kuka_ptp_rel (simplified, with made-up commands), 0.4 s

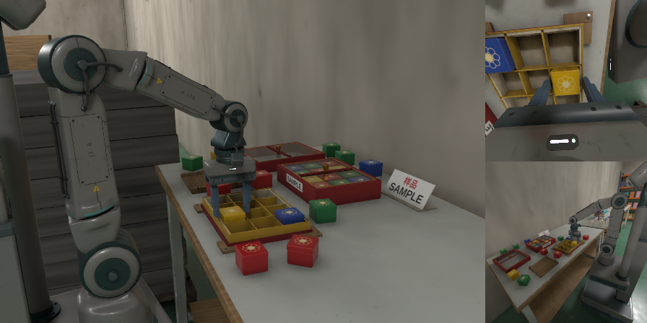R joints 7 -9 16 127 3 62 -72, 362 55 51, -1 0 -100, -98 18 1, 63. Torso joints 277. Base. Camera -89 -847 453, 46 85 -27, 88 -48 -3

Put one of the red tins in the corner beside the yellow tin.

PTP_REL {A1 2.18, A2 -3.52, A3 -5.00, A4 -0.70, A5 -0.25, A6 4.34, A7 -7.01}
GRIP(70.5)
